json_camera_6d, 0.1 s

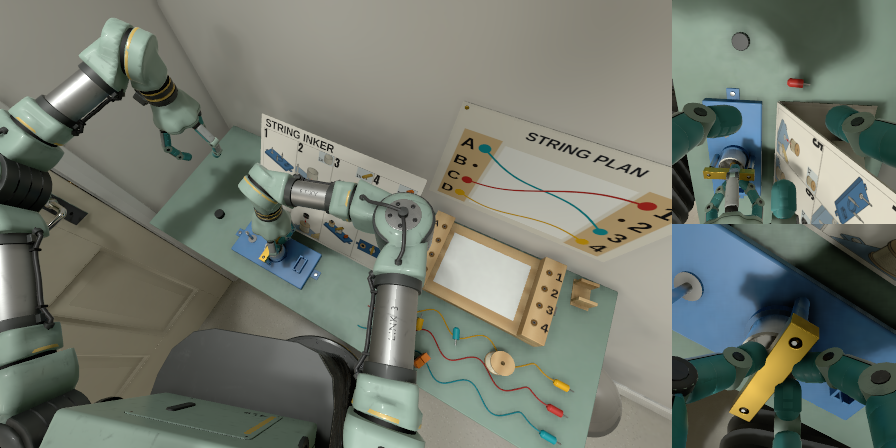R -157 48 786, -7 50 86, 86 46 -20, 15, tips 0 -21 147, 9 9 144, -10 9 144. L -314 -180 700, 8 41 91, -6 -91 42, 60, tips 0 38 146, 33 -19 146, -33 -19 147. Base. Camera 793, -8 -41 -91
{"right": {"position": [-0.157, 0.048, 0.786], "rotation": [0.497, -0.730, 0.470, 0.865, 0.461, -0.199], "gripper": 0.015, "thumb": [0.000, -0.021, 0.147], "index": [0.009, 0.009, 0.144], "middle": [-0.010, 0.009, 0.144]}, "left": {"position": [-0.314, -0.180, 0.700], "rotation": [-0.995, 0.089, 0.050, -0.060, -0.906, 0.420], "gripper": 0.060, "thumb": [0.000, 0.038, 0.146], "index": [0.033, -0.019, 0.146], "middle": [-0.033, -0.019, 0.147]}, "base": [0.000, 0.000, 0.000]}

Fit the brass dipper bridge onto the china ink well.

{"right": {"position": [-0.157, 0.050, 0.790], "rotation": [0.496, -0.730, 0.469, 0.865, 0.461, -0.198], "gripper": 0.000, "thumb": [0.000, -0.011, 0.143], "index": [0.007, 0.003, 0.142], "middle": [-0.008, 0.005, 0.142]}, "left": {"position": [-0.314, -0.180, 0.700], "rotation": [-0.995, 0.089, 0.050, -0.060, -0.906, 0.420], "gripper": 0.060, "thumb": [0.000, 0.038, 0.146], "index": [0.033, -0.020, 0.146], "middle": [-0.032, -0.019, 0.147]}, "base": [0.000, 0.000, 0.000]}
